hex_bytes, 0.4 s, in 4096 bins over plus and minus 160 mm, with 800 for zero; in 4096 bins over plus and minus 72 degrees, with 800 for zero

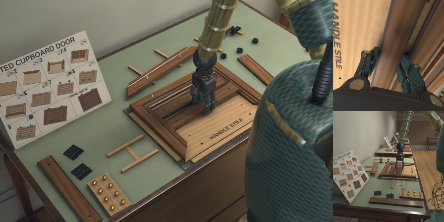R 154 1319 1374, 4 100 4, -62 0 79, 56. Base. Camera 1361, 1 70 71, 100 -1 0

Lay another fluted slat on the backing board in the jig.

81A7FD8307FB8278039AC7FF8007FF
